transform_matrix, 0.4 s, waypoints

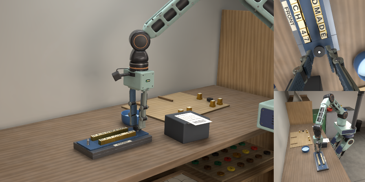R 446 349 867, 0 0 -100, 100 0 0, 34. Base. Camera -522 1166 1298, 74 -62 -25, -64 -77 2
matrix: -0.002 1.000 0.003 0.446 1.000 0.002 -0.002 0.349 -0.002 0.003 -1.000 0.867; gripper: 0.034
base: 0.000 0.000 0.000

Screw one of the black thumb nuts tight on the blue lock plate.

matrix: -0.818 0.575 -0.003 0.446 0.575 0.818 -0.005 0.349 -0.001 -0.005 -1.000 0.866
